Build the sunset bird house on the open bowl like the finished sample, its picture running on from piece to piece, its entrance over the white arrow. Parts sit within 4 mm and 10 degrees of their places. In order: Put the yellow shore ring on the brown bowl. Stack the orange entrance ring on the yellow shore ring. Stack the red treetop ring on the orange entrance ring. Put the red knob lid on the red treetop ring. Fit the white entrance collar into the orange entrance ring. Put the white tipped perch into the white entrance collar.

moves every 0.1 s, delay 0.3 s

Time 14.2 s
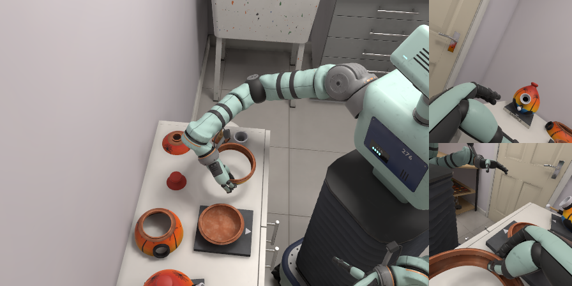C551 R514776435548586516517509402000t515532605i515545604m503542601e535741505 L570759354416526548552511585080t513510603i518411604m503411605e686775373

R498487496500504500500
R495478491500508500500
R491480489500513500500
R488486489500517500500
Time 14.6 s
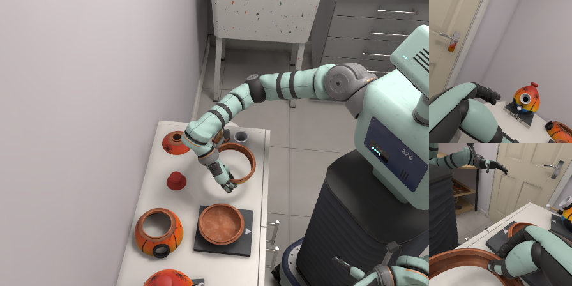C551 R514776435548586516517509402000t515532605i515545604m503542601e535741504 L570759354416526548552511585080t513510603i518411604m503411605e686775373

R487490489499519500500
R487492490499519500500
R488493491499519500500
R488494491499519500500
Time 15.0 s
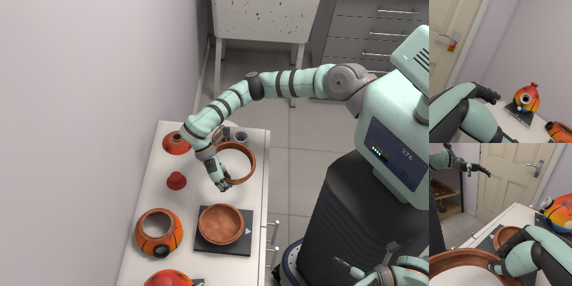C551 R509769430550586506498508400000t515532605i515545604m503542601e534738505 L570759354416526548552511585080t513510603i518411604m503411605e686775373

R489494492499519500500
R489494493499519500500e505505503
R490495493499519500500
R490496493499519500500
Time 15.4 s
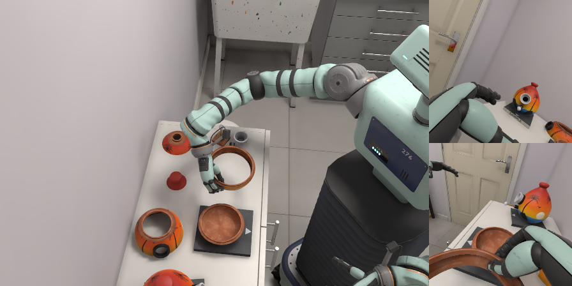C551 R503766426550586490470506405000t515532605i515545604m503542601e535739506 L570759354416526548552511585080t513510603i518411604m503411605e686775373

R491496494499518500500
R492496495499518500500
R492496496499519501500
R492496496499519501500
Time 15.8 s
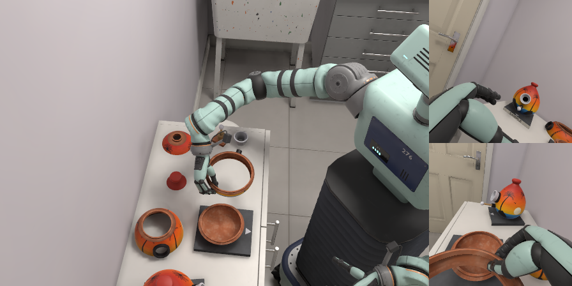C551 R498765422545586474444505417000t515532605i515545604m503542601e537740508 L570759354416526548552511585080t513510603i518411604m503411605e686775373

R494497496499519501500
R495498496499519500500
R496498496499519500500e503507499
R496498496499518501500e504509497
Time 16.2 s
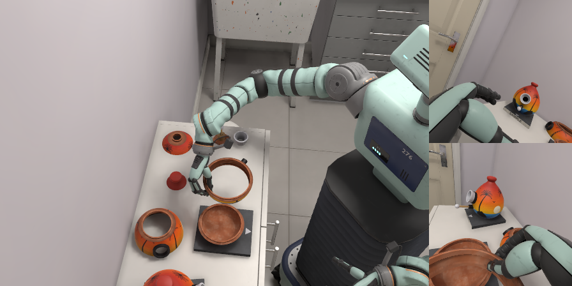C551 R493764420535585461423503436000t515532605i515545604m503542601e538741510 L570759354416526548552511585080t513510603i518411604m503411605e686775373

R497498497499518501500e503509496
R498498497499519501500
R499499497500519501500
R499499497500519501500
